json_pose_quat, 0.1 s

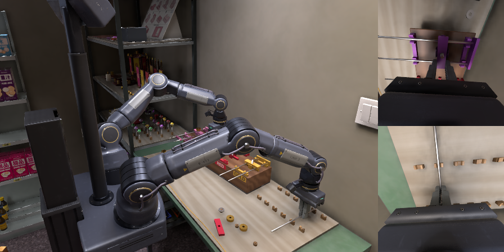R 624 -394 831, 0 0 -100, 0 100 0, 4. L 592 108 925, 0 0 -100, 100 7 0, 20. Base. Camera -138 -882 1522, 45 81 -37, 87 -50 -2
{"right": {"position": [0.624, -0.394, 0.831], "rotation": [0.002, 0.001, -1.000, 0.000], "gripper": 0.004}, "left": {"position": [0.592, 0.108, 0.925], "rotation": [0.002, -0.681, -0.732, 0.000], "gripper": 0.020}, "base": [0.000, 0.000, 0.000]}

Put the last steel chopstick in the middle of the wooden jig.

{"right": {"position": [0.624, -0.394, 0.837], "rotation": [-0.001, 0.001, -1.000, 0.001], "gripper": 0.000}, "left": {"position": [0.592, 0.107, 0.924], "gripper": 0.035}}
